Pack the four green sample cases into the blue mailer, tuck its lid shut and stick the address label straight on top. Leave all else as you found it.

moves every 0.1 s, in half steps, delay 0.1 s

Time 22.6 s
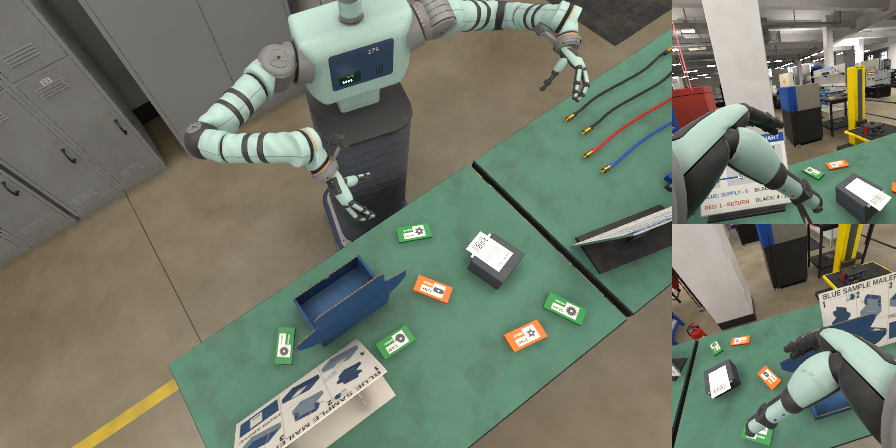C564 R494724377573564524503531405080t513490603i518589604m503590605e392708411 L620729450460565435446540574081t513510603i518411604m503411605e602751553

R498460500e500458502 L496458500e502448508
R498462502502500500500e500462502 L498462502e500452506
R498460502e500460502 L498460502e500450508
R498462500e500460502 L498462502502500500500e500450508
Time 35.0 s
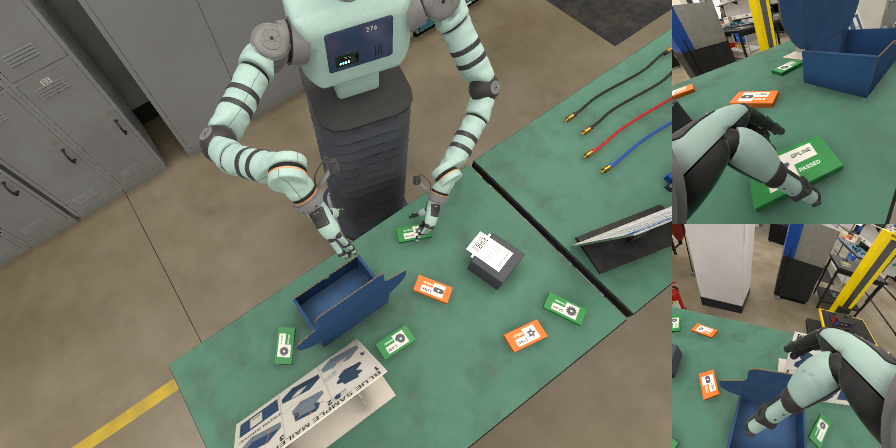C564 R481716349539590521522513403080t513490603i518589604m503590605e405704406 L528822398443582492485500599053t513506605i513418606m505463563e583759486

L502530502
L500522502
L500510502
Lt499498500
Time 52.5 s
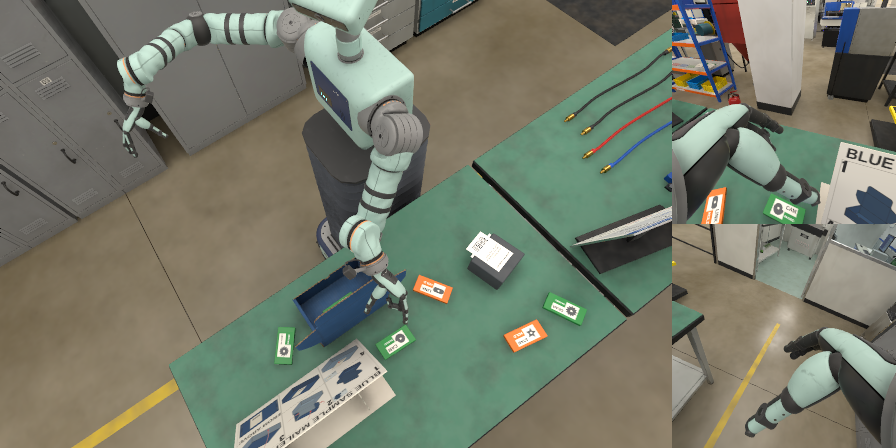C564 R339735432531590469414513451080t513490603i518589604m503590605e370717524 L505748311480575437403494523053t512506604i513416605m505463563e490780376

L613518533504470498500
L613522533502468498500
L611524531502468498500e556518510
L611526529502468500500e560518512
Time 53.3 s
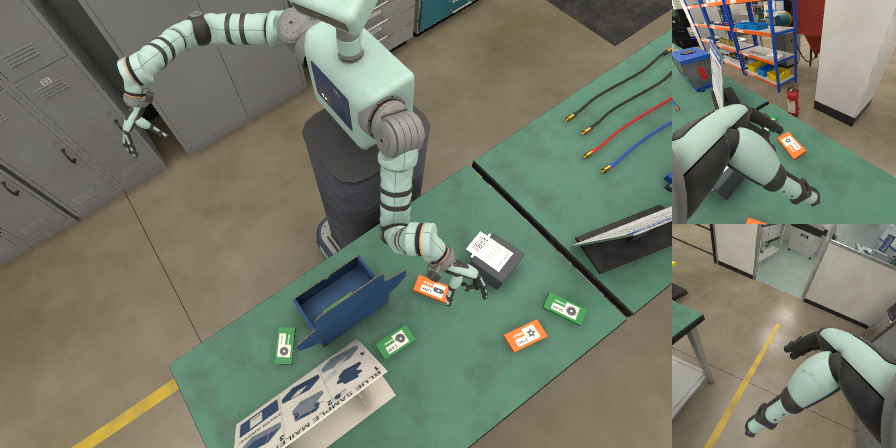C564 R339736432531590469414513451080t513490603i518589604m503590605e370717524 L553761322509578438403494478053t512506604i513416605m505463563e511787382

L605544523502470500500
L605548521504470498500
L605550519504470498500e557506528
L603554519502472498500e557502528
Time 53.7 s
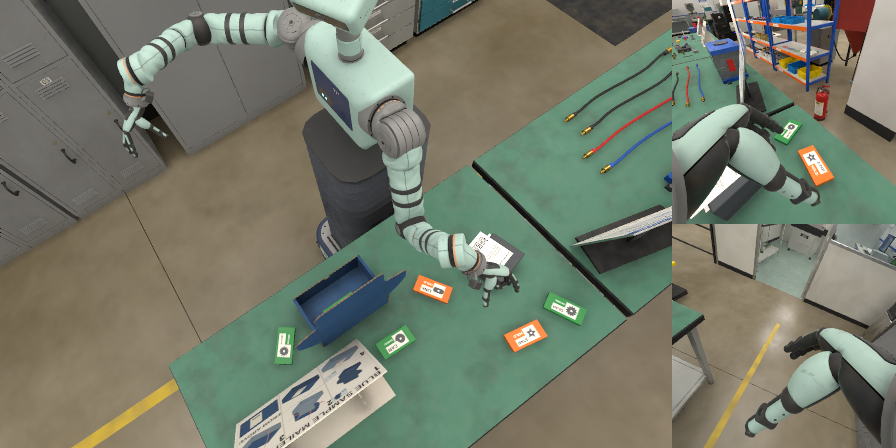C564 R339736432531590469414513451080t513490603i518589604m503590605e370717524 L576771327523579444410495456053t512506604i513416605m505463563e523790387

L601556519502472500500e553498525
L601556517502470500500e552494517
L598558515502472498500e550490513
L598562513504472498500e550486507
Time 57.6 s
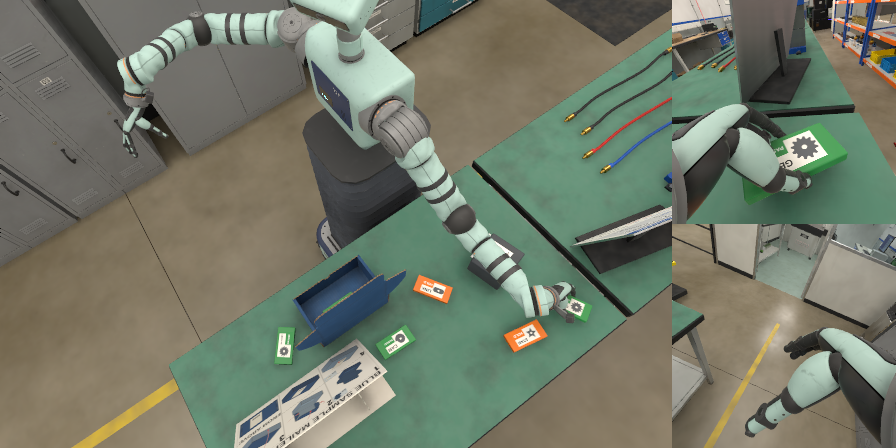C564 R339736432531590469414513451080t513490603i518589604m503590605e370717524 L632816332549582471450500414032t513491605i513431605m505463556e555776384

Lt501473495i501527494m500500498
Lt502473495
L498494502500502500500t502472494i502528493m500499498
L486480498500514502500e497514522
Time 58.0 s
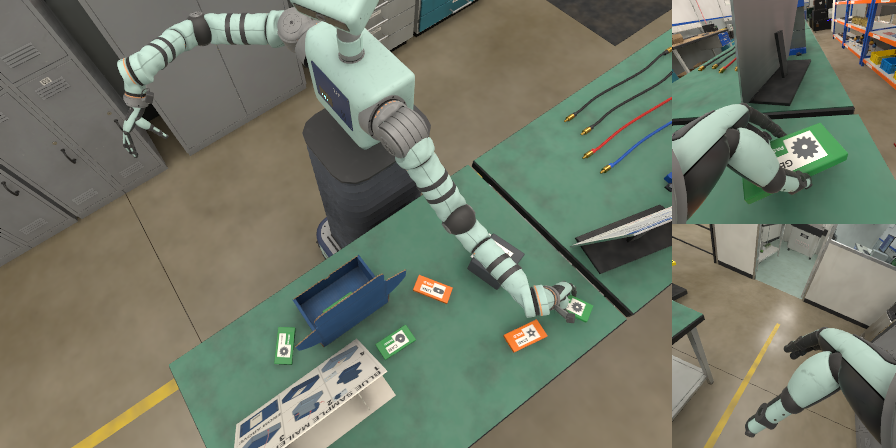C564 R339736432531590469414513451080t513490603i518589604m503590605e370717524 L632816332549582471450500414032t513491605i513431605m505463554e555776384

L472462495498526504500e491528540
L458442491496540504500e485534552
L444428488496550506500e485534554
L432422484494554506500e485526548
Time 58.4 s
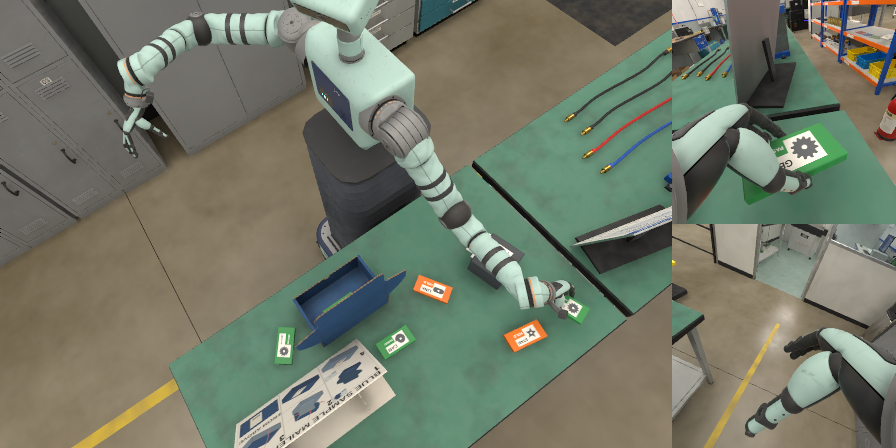C564 R339735432531590469414513451080t513490603i518589604m503590605e370717524 L625807330539583459431497428032t513491605i512431605m505462552e552783395

L423424482494554504500e485522538
L417424480494552504500e485516526
L415428478494548504500e484512514
L413430478494544502500e482508504
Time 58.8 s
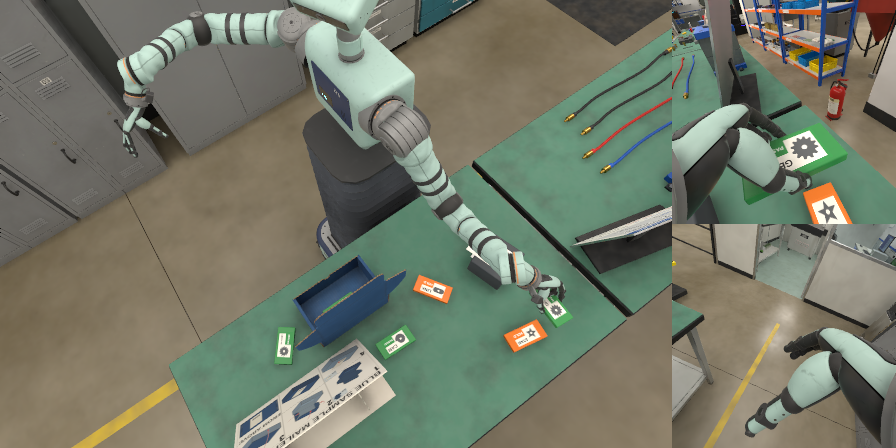C564 R339736432531590469414513451080t513490603i518589604m503590605e370717524 L609793326520582446411493456032t513491605i512431605m505462552e549787401

L411432480492542502500e480508495
L409436480492538502500e476508487
L407436481494536500500e471506477
L405436481494534500500e469502469
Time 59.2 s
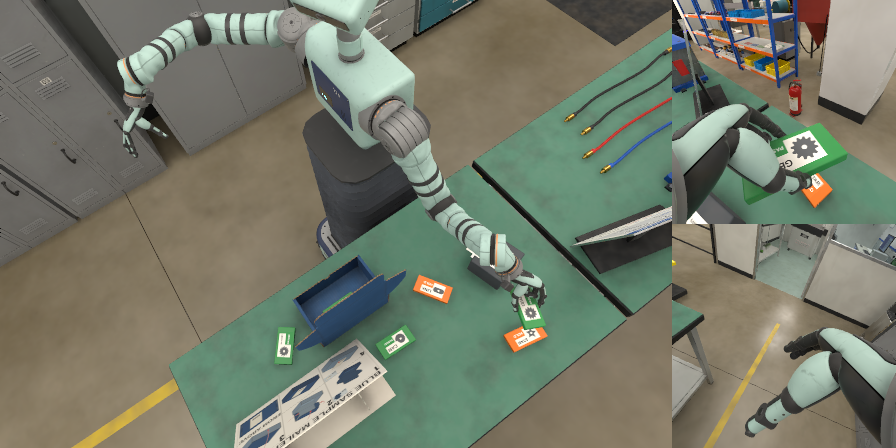C564 R339736432531590469414513451080t513490603i518589604m503590605e370717524 L589779322501579439402490486032t513491605i512431605m505462552e545789400

L405440481492532500500e465502465
L403442481492530498500e461500459
L403442483494528498500e455496453
L401442483494526498500e451492449
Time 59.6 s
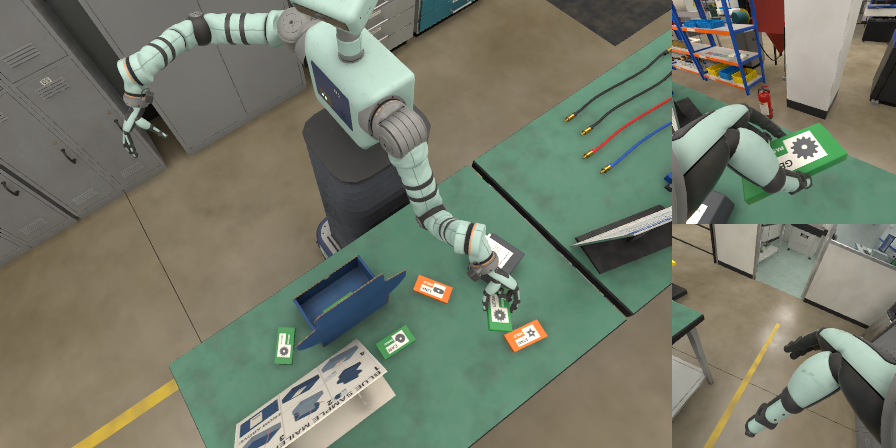C564 R339736432531590469414513451080t513490603i518589604m503590605e370717524 L567766318487576436401492510032t513491605i512431605m505462552e537789393

L401444483494524496500e447490451
L399448483494522496500e443488452
L397450483494522498500e439486454
L395454483494522496500e439486460
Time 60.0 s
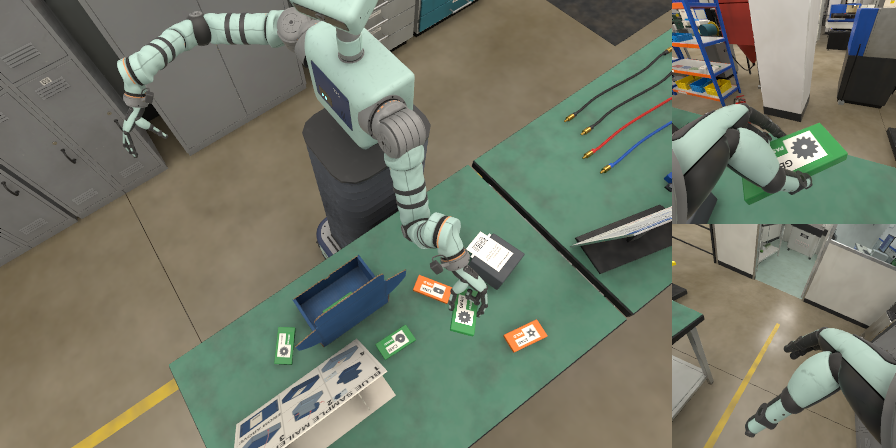C564 R339736432531590469414513451080t513490603i518589604m503590605e370717524 L545755314478574436404495527032t513491605i512431605m505462552e526787383

L395458483494520496500e443484468
L393462483494520496500e445484471
L394464485496518496500e447482475
L394468485496516496500e449482477
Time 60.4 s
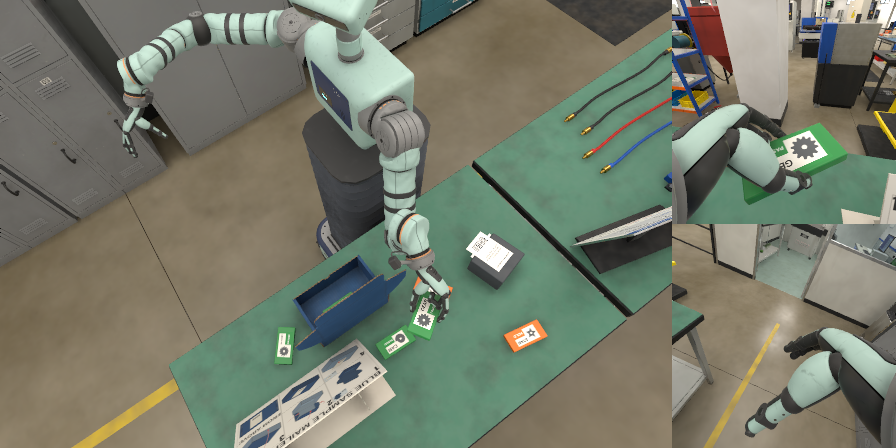C564 R339736432531590469414513451080t513490603i518589604m503590605e370717524 L521746310471572437409500542032t513491605i512431605m505462552e513784376

L392470485496516496500e453482481
L392472487496516494500e454480483
L390472491496516494500e452478483
L390476495498516496500e452478487
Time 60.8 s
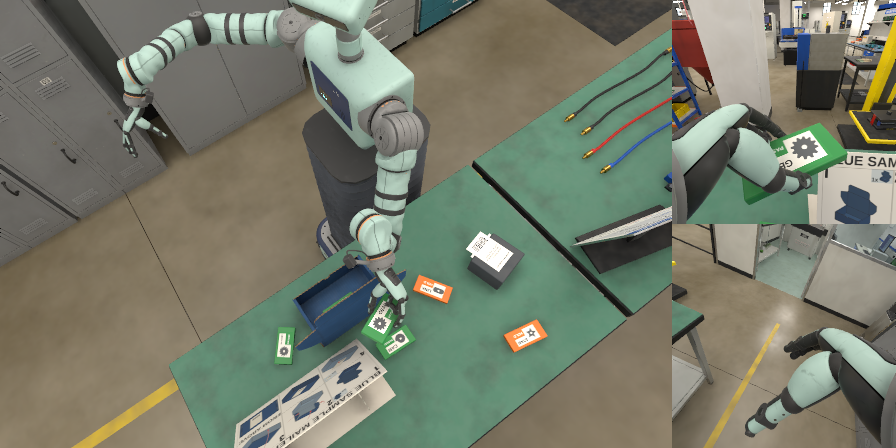C564 R339736432531590469414513451080t513490603i518589604m503590605e370717524 L497740307467572438415506552032t513491605i512431605m505462552e502779371

L390478501498516496500e450478491
L390484515498514494500e448482501
L395494529500514494500e448490511
L399506543502514494500e447500529
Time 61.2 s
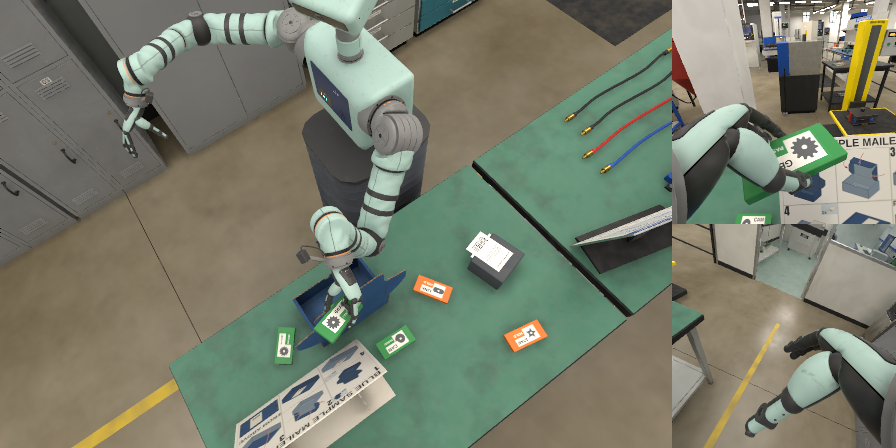C564 R339736432531590469414513451080t513490603i518589604m503590605e370717524 L472736308465572441421510560032t513491605i512431605m505462552e490775370

L407518553502514494500e449512545
L426540560502516496500e475526553
L446564562504514496500e506540556
L475584551508512496500e539548551
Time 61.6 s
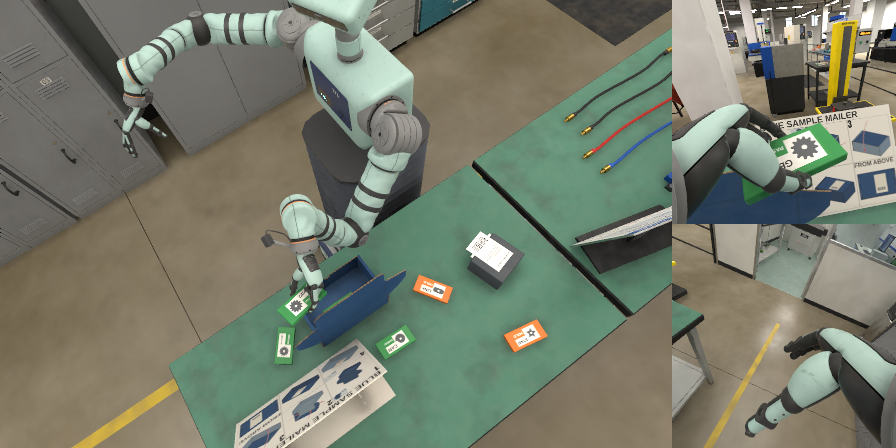C564 R339736432531590469414513451080t513490603i518589604m503590605e370717524 L452741319462575445428514568032t513491605i512431605m505462552e481777379

L503600538510512498500e569552546
L525606527510512500500e589552542
L539604521510510500500e601544537
L545604519510510500500e609532535
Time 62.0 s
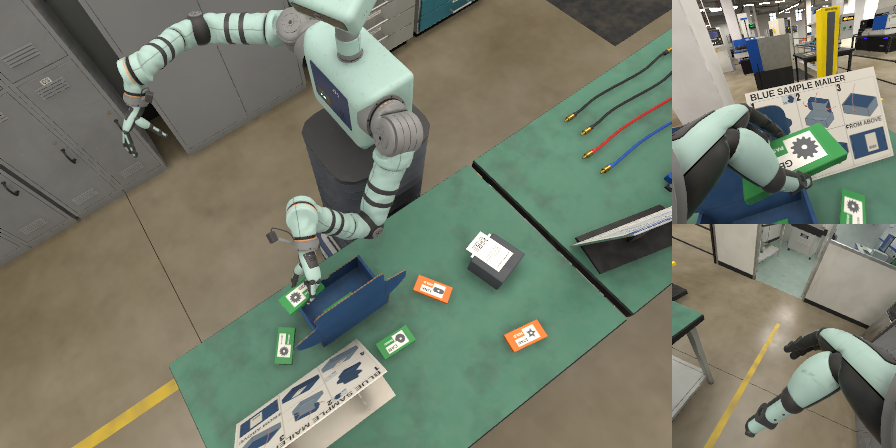C564 R339736432531590469414513451080t513490603i518589604m503590605e370717524 L450763328459578453435512575032t513491605i512431605m505462552e495788389

L549600519510510502500e615520535
L555598519510508504500e619510535
L557590518510508504500e615498531
L548572517510508504500e593492523
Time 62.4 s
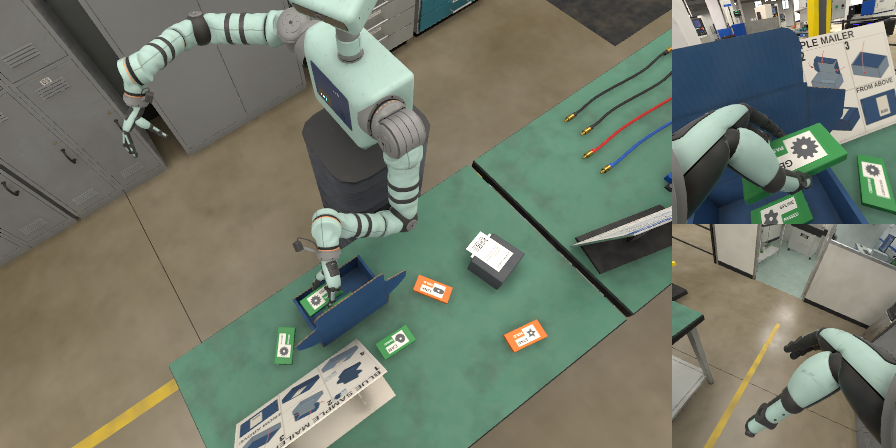C564 R339736432531590469414513451080t513490603i518589604m503590605e370717524 L460786332456581461440506580032t513491605i512431605m505462552e521793396

L536550513508506504500e564490516
L520526507
hold
hold
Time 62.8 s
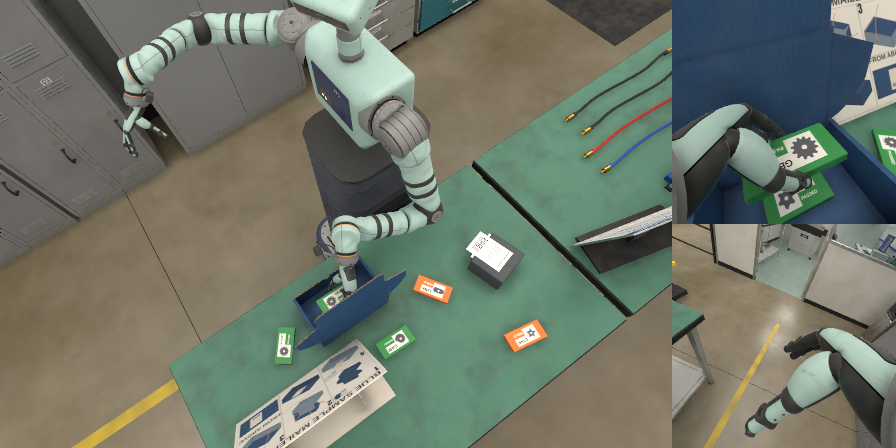C564 R339735432531590469414513451080t513490603i518589604m503590605e370717524 L468798335452582467444500583032t513491605i512431605m505462552e536792400

L500496500
L502500500
L502516502
L502534502500498500500
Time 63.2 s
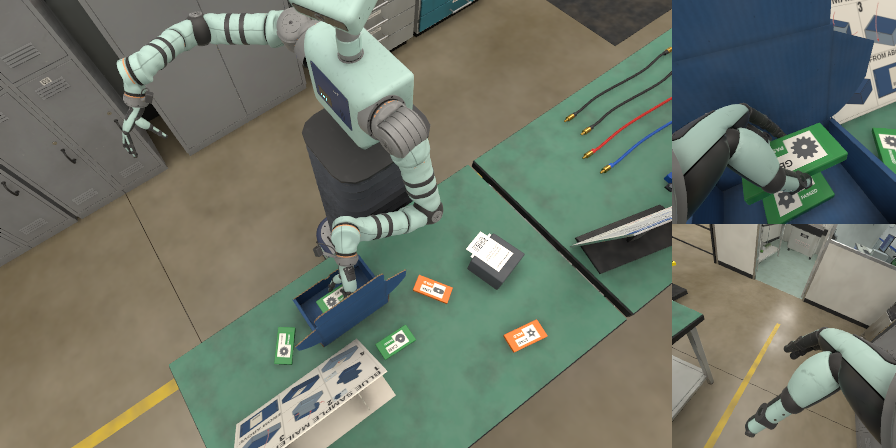C564 R339736432531590469414513451080t513490603i518589604m503590605e370717524 L467799335453582468444500583032t513491605i512431605m505462552e537792400

L502554502e516494502
L502566502e522492497
L502568502e518494498
L502562502e510496500
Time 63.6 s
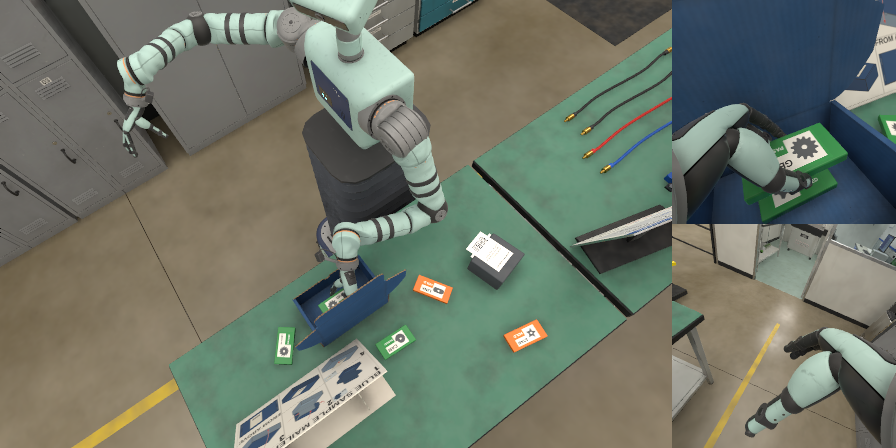C564 R339736432531590469414513451080t513490603i518589604m503590605e370717524 L467810335453582467443500582032t513491605i512431605m505462552e540791401

L502548502e506496500
L502534502t501479497i502521497e504498498
L502518502t500493500i501507500
L502504500t500501500i500499500
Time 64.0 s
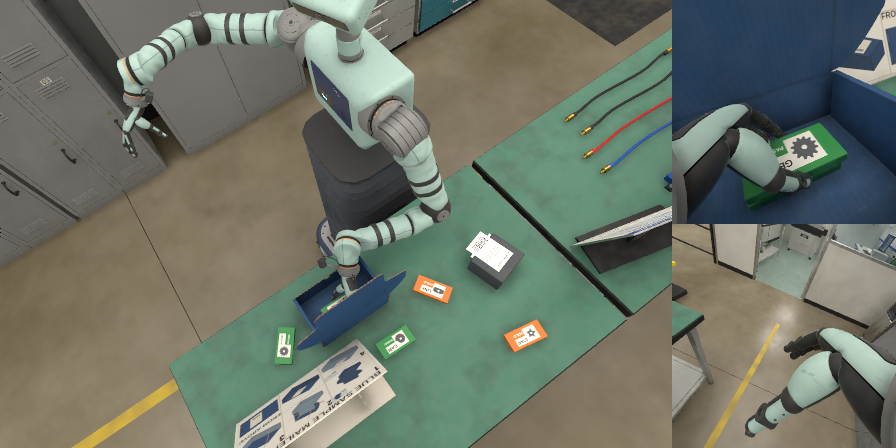C564 R339736432531590469414513451080t513490603i518589604m503590605e370717524 L467822335453582467443500582032t513491605i512431605m505462552e542790401

Lt500501500i500499500
Lt500501500i500498500
Lt500502500i500498500
Lt500506500i500495500m500500502
Lt500508500i500492500m500501505
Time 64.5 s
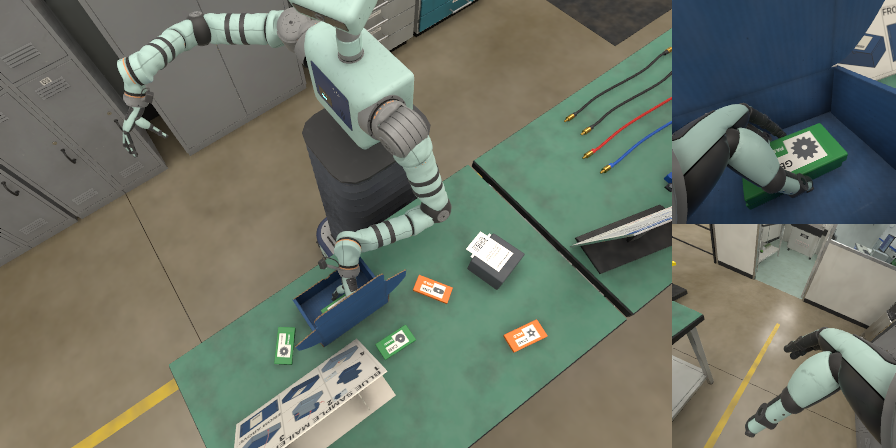C564 R339736432531590469414513451080t513490603i518589604m503590605e370717524 L467823335453582467443500582037t513495605i512428605m505462552e542790401

L502494502t500505500i500495500
L502478502m500500505
L502456502t500499500m500500505
L500432502e490502498
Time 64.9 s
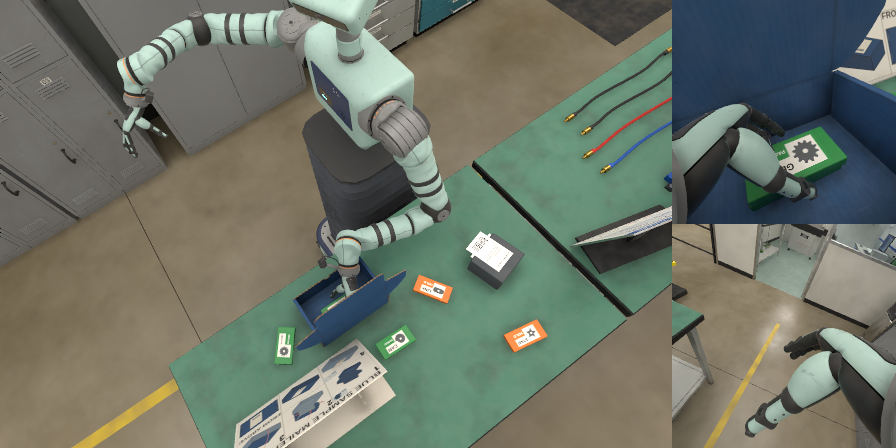C564 R339736432531590469414513451080t513490603i518589604m503590605e370717524 L468820335453582467443500582046t513501605i512422605m505463558e542790401

L500418502502504500500i500501500m500501503e488502492
L496426504510520498500i500499500e497494480
L492444510518536496500m500500501e511486466
L494458514520546493500
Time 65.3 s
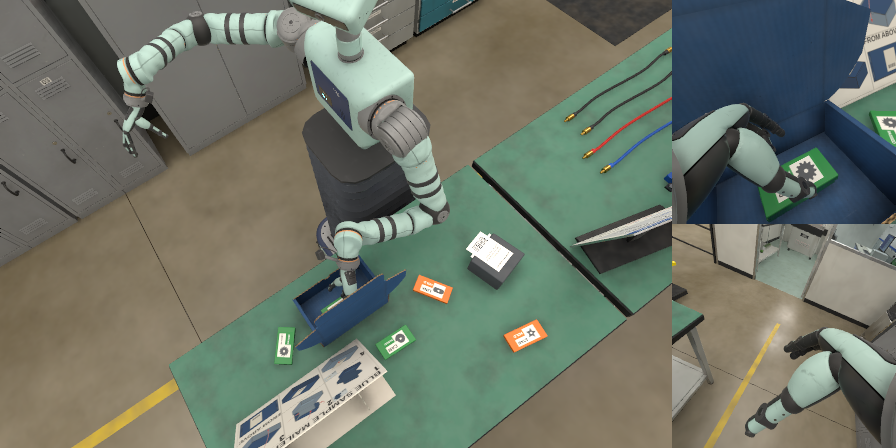C564 R339736432531590469414513451080t513490603i518589604m503590605e370717524 L467804336451584477452496587045t512500605i512422605m505464562e541790399

L496468516520552493500
L501472520520554491500t500501500
L507474524518554492500
L513476528516554492500
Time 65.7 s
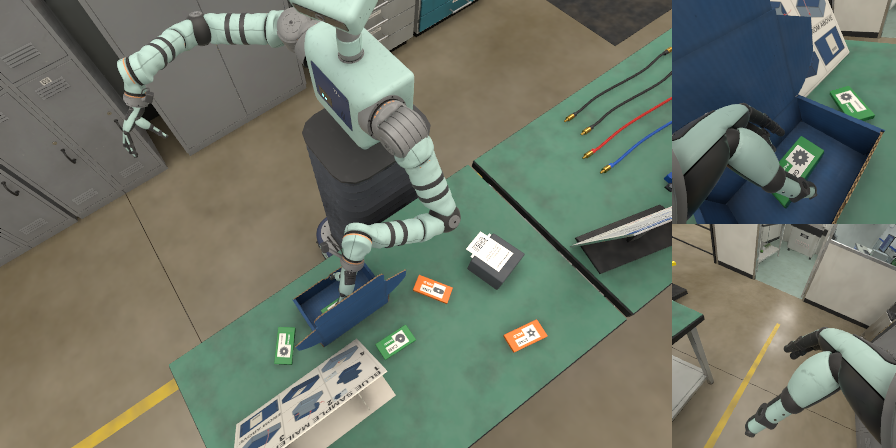C564 R339736432531590469414513451080t513490603i518589604m503590605e370717524 L466798342455589511492484598046t512501605i512421605m505463562e549782388

L519478531514554492500i500499500
L525480533512554492500
L533482537510556492500t500501500
L541484539508556492500
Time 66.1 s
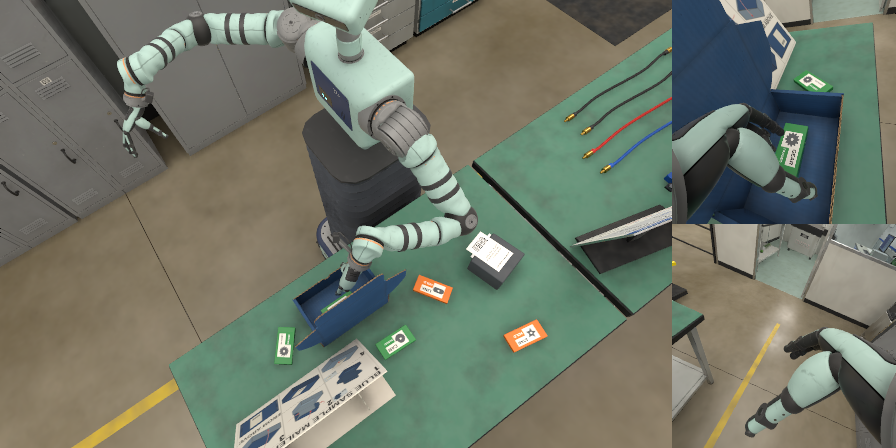C564 R339736432531590469414513451080t513490603i518589604m503590605e370717524 L471794349469590532526476594047t512501605i512420605m505463562e556774383

L545486543506556492500
L551488545504556492500e540462507
L559488546504556490500i500499500e540466515
L565488546504556490500e541464519
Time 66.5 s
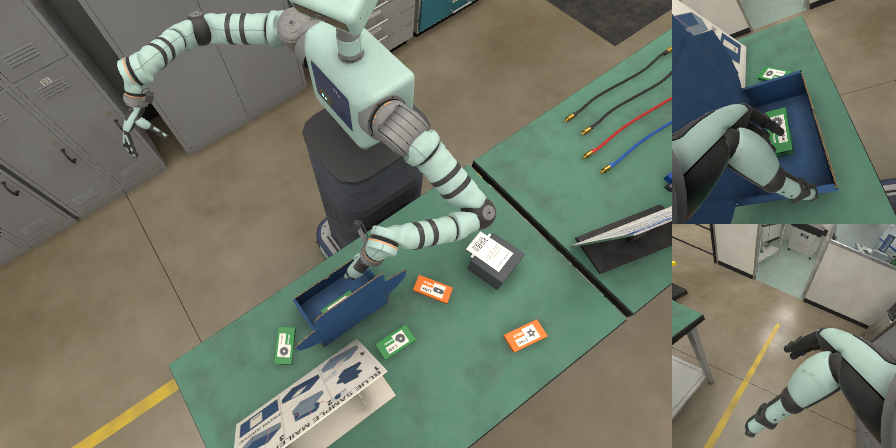C564 R339736432531590469414513451080t513490603i518589604m503590605e370717524 L482791358491590543560471574048t512502605i512420605m505463562e566765383

L571490544502556492500t500501500e543462525
L579490542502556492500e545462531
L587490540502556490500i500499500e543462535
L595490535504556492500e541460543
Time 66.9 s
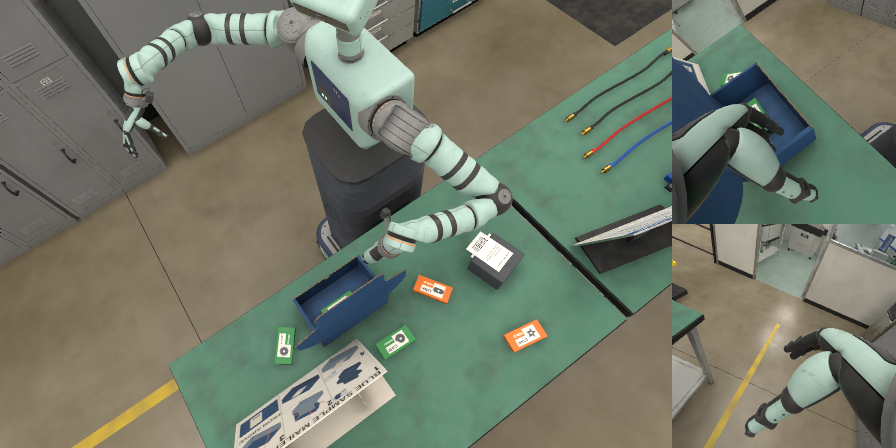C564 R339736432531590469414513451080t513490603i518589604m503590605e370717524 L499789367515590542584466543049t512503605i512419605m505463562e576758389

L601490531504556492500t500501500e539460547
L607490521504556492500e537456543
L608490511506556494500i500499500e531456537
L608490491506556496500e525458525
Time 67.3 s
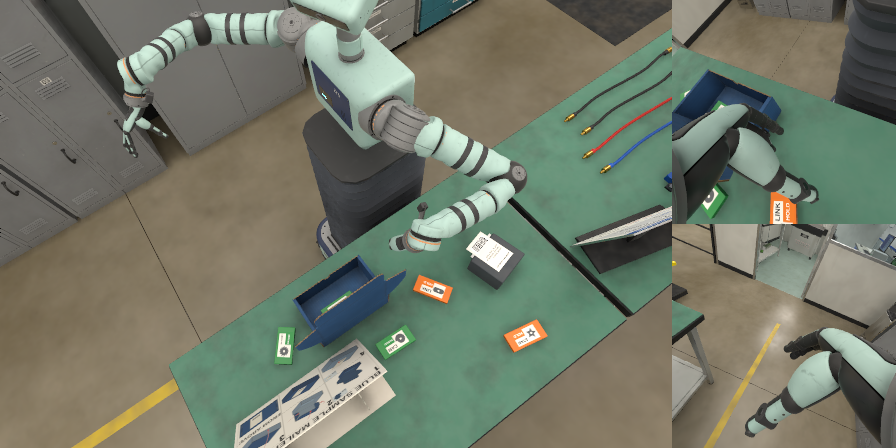C564 R339736432531590469414513451080t513490603i518589604m503590605e370717524 L522787372535588532592461504050t512504605i512418605m505463562e584750399

L607492471508556496500t501501500i501499500e516460504
L599496449510554500500
L584498432510552504500t500502500i500499500
L550506415510552508500i500499500
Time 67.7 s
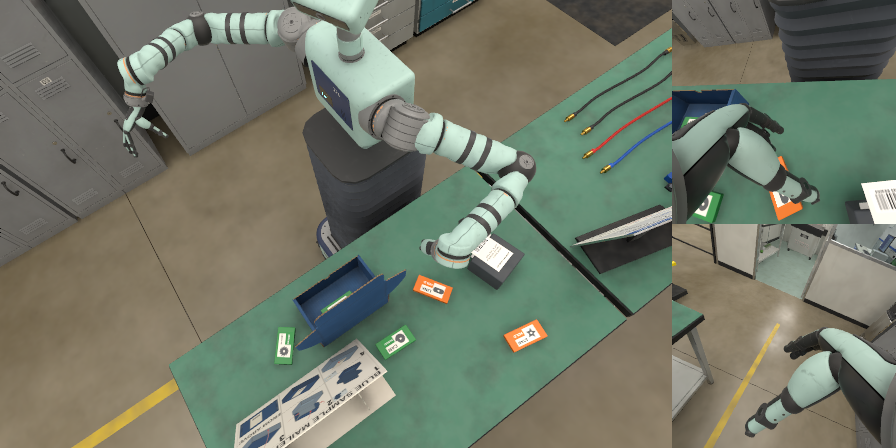C564 R339736432531590469414513451080t513490603i518589604m503590605e370717524 L543786364545587520586464464052t513505605i513417605m505463562e588742401

L511514404508548512500e461506409
L473522403506542518500e449512403
L445526409505534520500e441514408
L434530416501526522500
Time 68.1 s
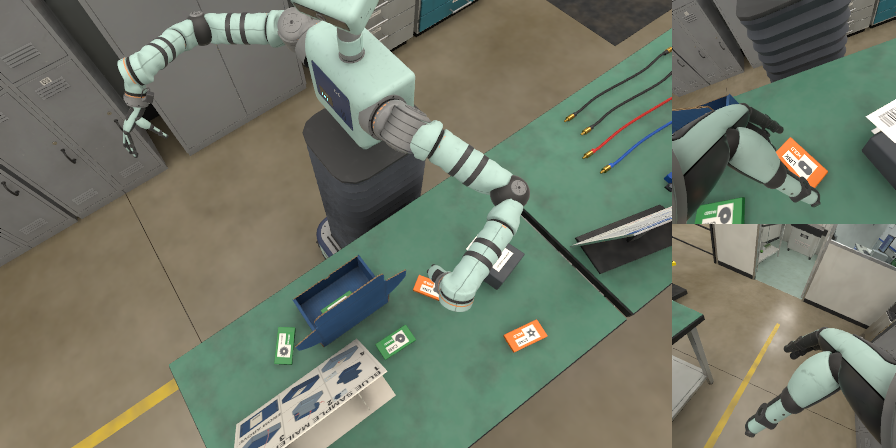C564 R339736432531590469414513451080t513490603i518589604m503590605e370717524 L543791343540591512572477434054t512506605i513416605m505463562e580741383

L432532420497524526500e432534434
L430534426491520528500e430538444
L430538430489518528500e425552456
L428544432485518530500
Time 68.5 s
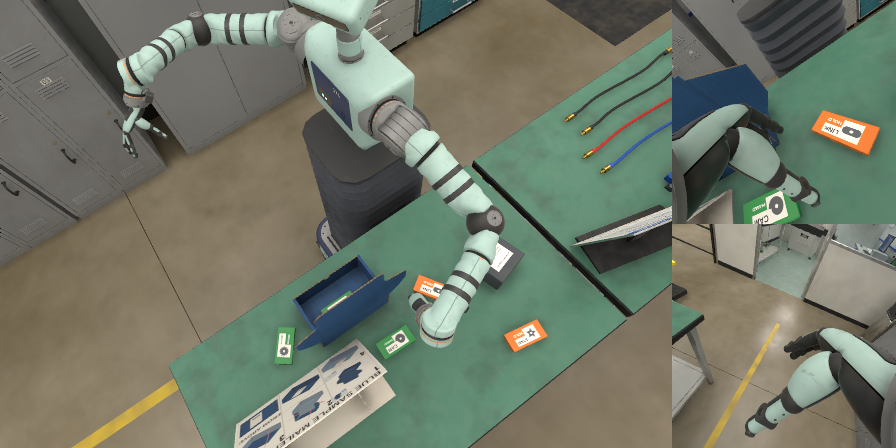C564 R339736432531590469414513451080t513490603i518589604m503590605e370717524 L526799325522597505563490423054t512506605i513416605m505463562e565747367

L428546438481516531500
L439538452483512524500
L457528469486508516500
L478514487490504508500
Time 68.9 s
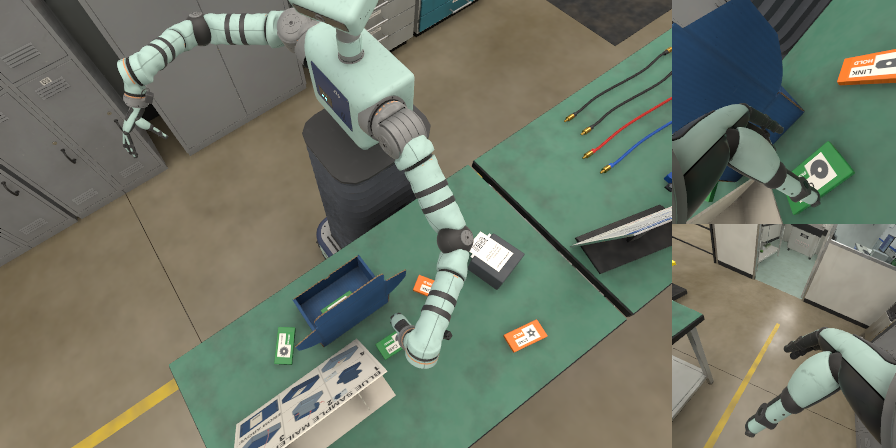C564 R339736432531590469414513451080t513490603i518589604m503590605e370717524 L511808313502600494555494417054t512506605i513416605m505463562e548759361

hold
L502498502498500500500
L502498502
hold
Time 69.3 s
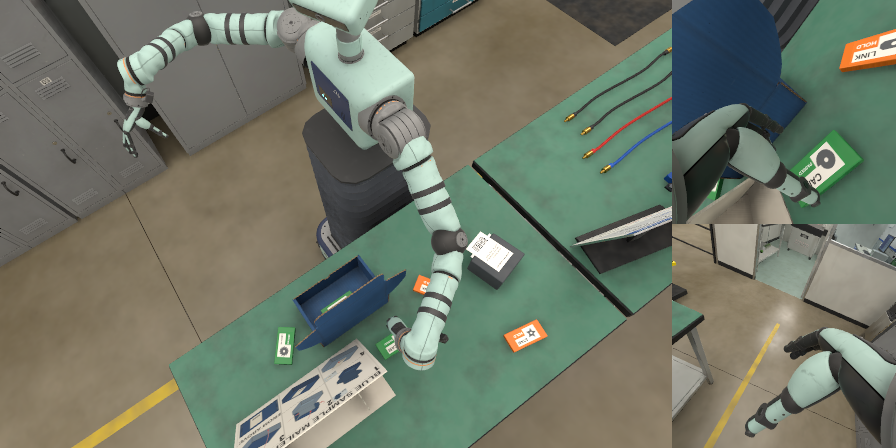C564 R339735432531590469414513451080t513490603i518589604m503590605e370717524 L509809311499600491554493416054t512506605i513416605m505463562e544762361

hold
hold
L500496504
hold
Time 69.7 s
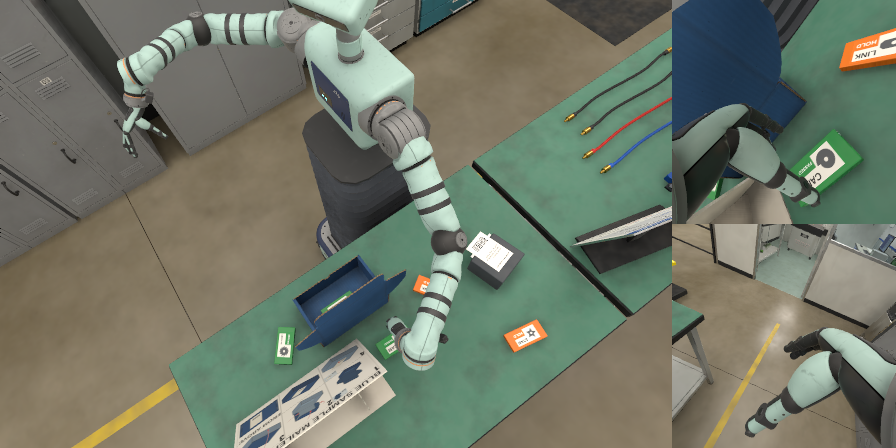C564 R339736432531590469414513451080t513490603i518589604m503590605e370717524 L509809311499600491554493416054t512506605i513416605m505463562e544762361

hold
hold
hold
L498514500
L496534496
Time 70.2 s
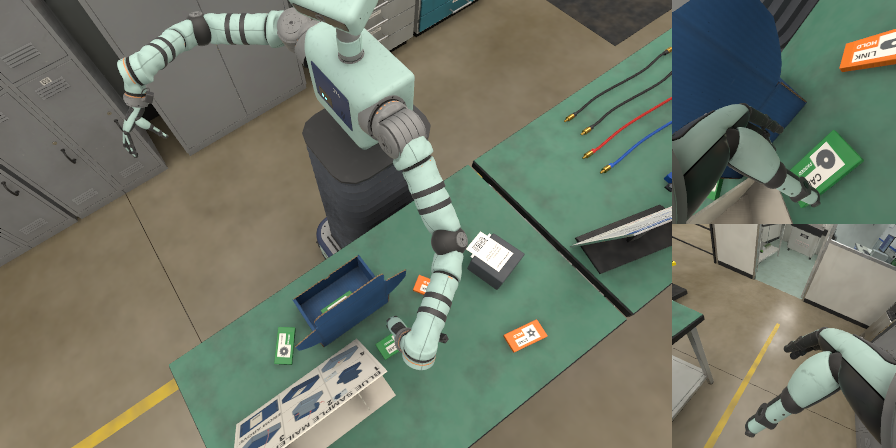C564 R339736432531590469414513451080t513490603i518589604m503590605e370717524 L509809311499600491554493416054t512506605i513416605m505463562e544762361

L496550492
L496558492
L498554496
L498542500t500498500i500502500
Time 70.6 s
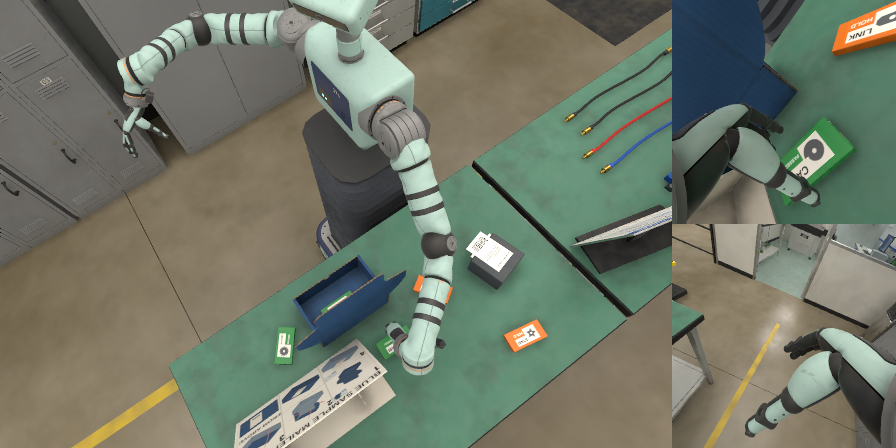C564 R339736432531590469414513451080t513490603i518589604m503590605e370717524 L508820310499600492554494416054t512506605i513416605m505463562e537766361

L500522504t500492500i500508500
L500504504t500489500i500511500
Lt500490500i500511500
Lt500490500i500512500
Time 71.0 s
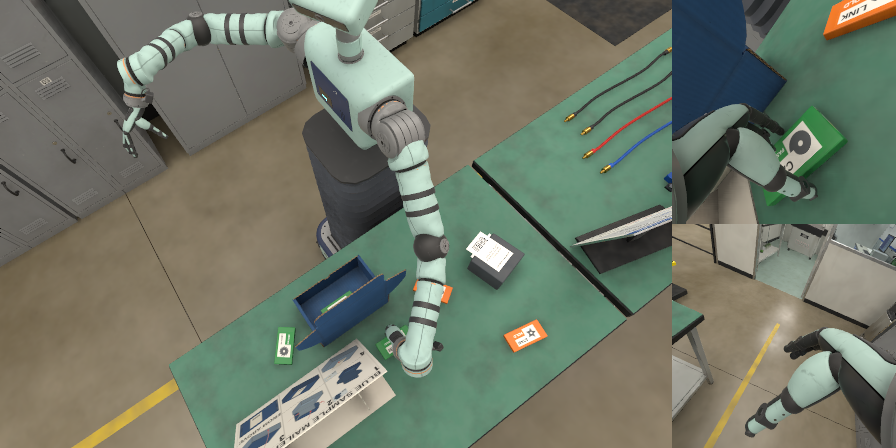C564 R339735432531590469414513451080t513490603i518589604m503590605e370717524 L508826309499600492554493416041t512497605i513423605m505463562e533767361

Lt500498500i500504500
Lt501488499i501513499m500500498
Lt501477497i502524497m500500497
Lt502470493i503531493
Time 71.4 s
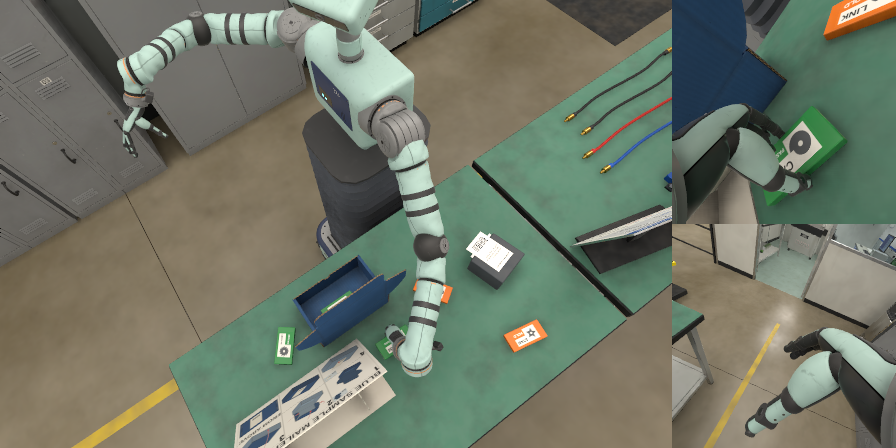C564 R339736432531590469414513451080t513490603i518589604m503590605e370717524 L508826309499600492554493416033t513491605i513429605m505463561e533767361

L502496502t502471494m500500497
L502482500t503469492i504533491
L502462500m500500497e510496502
L508438498498500496500t502469492
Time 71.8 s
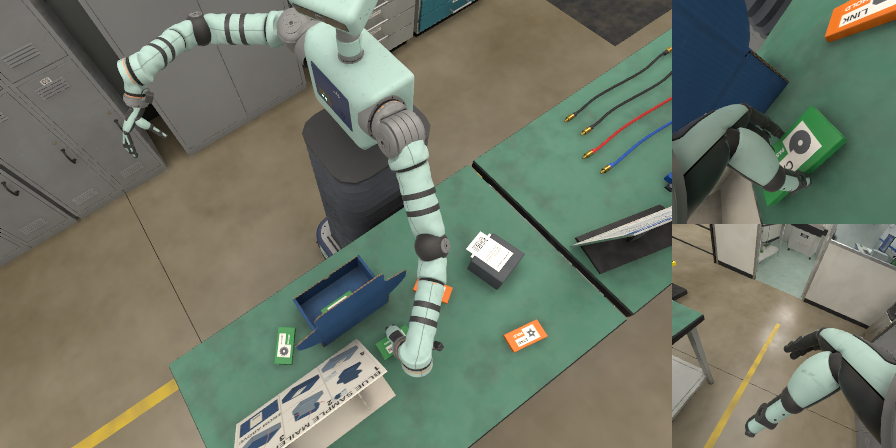C564 R339736432531590469414513451080t513490603i518589604m503590605e370717524 L508824309499600491554493416031t513490605i513430605m505463558e534767361

L518416494500498492500m500500497
L530402485500494484500
L539398477499490478500i502532492m500500498
L541392475499490474500t503471493i502531492m500499498
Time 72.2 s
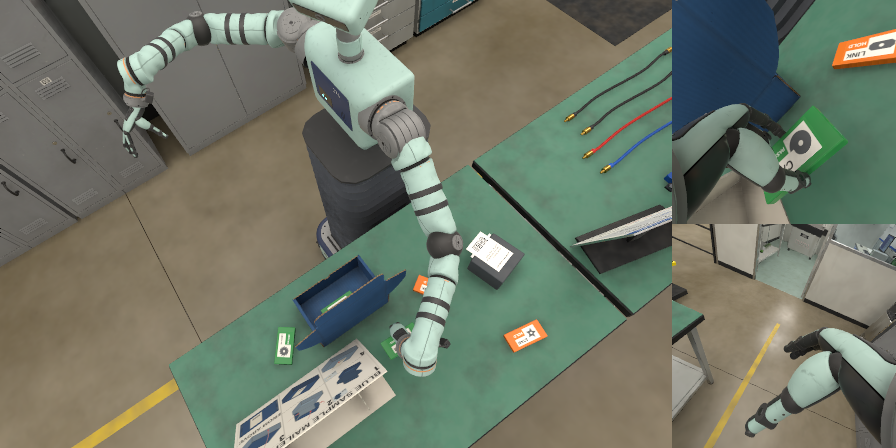C564 R339735432531590469414513451080t513490603i518589604m503590605e370717524 L513806306509599490556487418031t512490605i514430605m505463555e541760359

L535388477499490472500i502530493
L524386483497488472500t503472494i502529493
L514382490495488472500
L500382498491488472500t502473494e510388484
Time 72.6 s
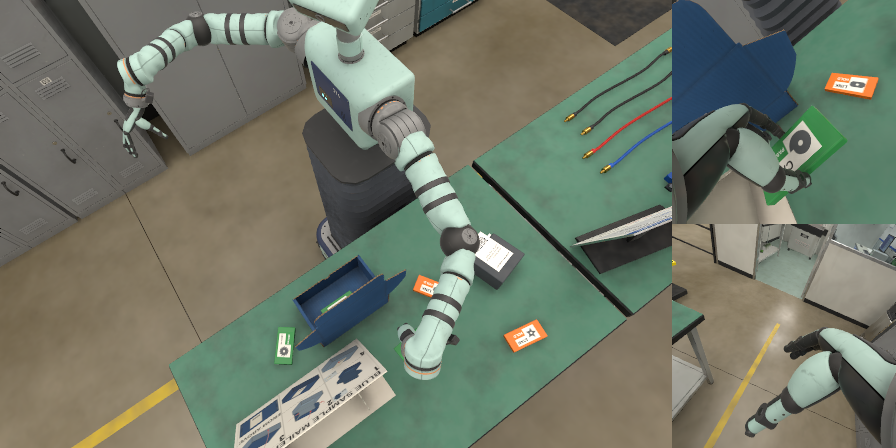C564 R339736432531590469414513451080t513490603i518589604m503590605e370717524 L520782301530595489558473424032t513490605i512430605m505462553e547741352

L488382506489488474500i504528494
L474386517485486476500
L461390525481484479500
L447400535479484481500
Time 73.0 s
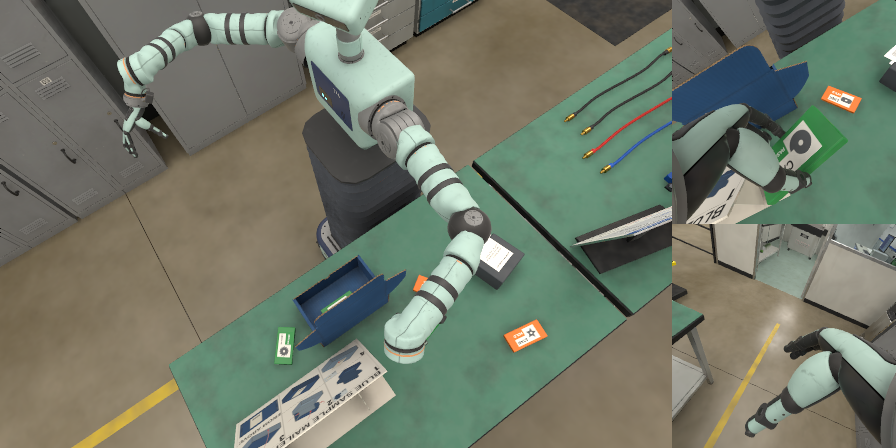C564 R339736432531590469414513451080t513490603i518589604m503590605e370717524 L516754303552584483558451435032t513490605i514430605m505462553e548713350

L437410546478482485500t502472494i501529493
L429424554474480491500
L422436562474480495500
L420446568474480499500
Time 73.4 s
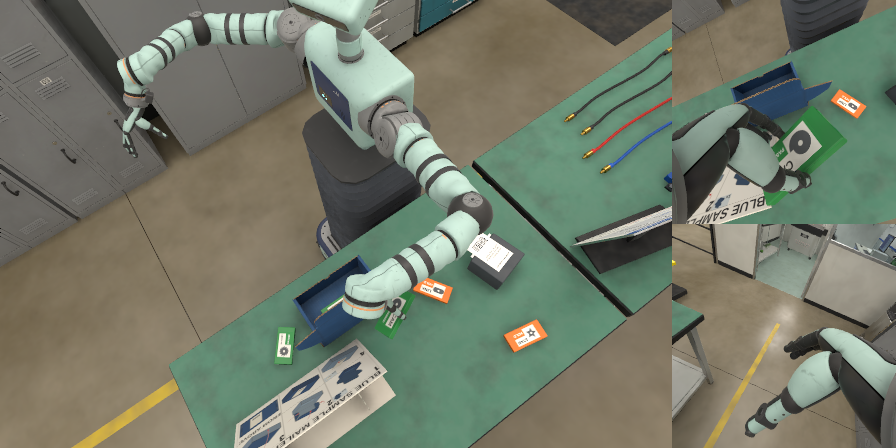C564 R339736432531590469414513451080t513490603i518589604m503590605e370717524 L503739312561575476560436452032t513490605i512430605m505462553e546704351

L416458572474478503500
L416468576474478507500
L414476580476478511500t502473494i503528494e460496483
L414484584478476513500e456490483
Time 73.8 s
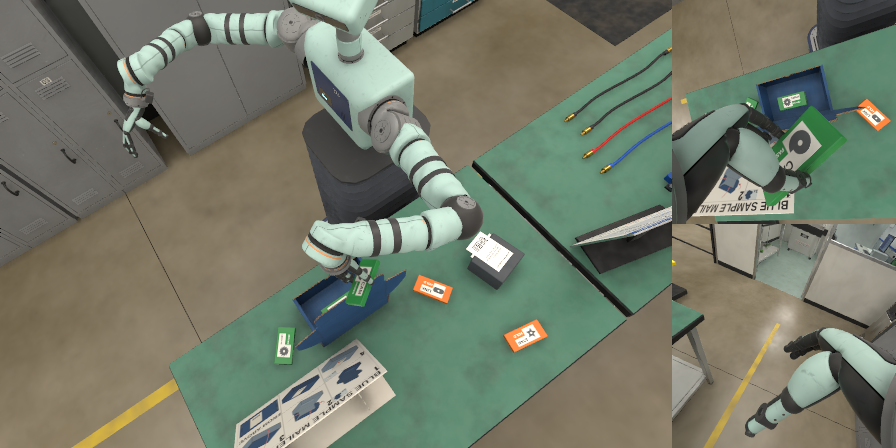C564 R339736432531590469414513451080t513490603i518589604m503590605e370717524 L486731328564571472567430477032t513490605i512430605m505462553e541702349

L414492588478476515500
L416498590480476517500
L420506590483476518500
L422510590485478520500
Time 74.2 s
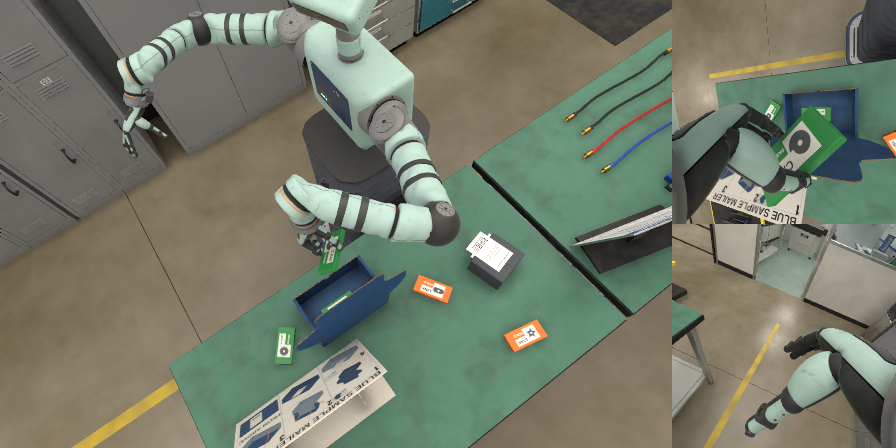C564 R339736432531590469414513451080t513490603i518589604m503590605e370717524 L468731347562573473576436501032t513490605i512430605m505462553e529701345

L422516590487478522500
L424520590489478522500
L426524592491478524500t501474495e402502499
L430528592493478526500e400508505
